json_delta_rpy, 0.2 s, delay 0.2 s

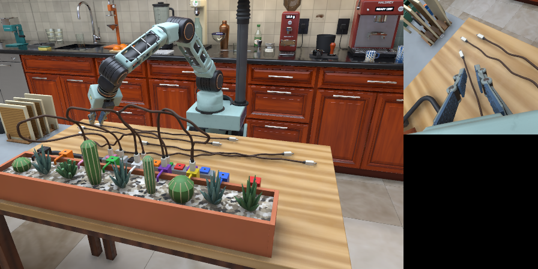R 516 -313 96, -32 -58 -75, -80 59 -12, 23. Base. Camera 1403 370 508, -87 -26 -42, -28 96 -2

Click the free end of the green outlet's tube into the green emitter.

{"arm": {"position": {"x": -8.7, "y": -29.5, "z": -17.8}, "rotation": {"roll": -2.3, "pitch": 3.8, "yaw": 2.1}}}
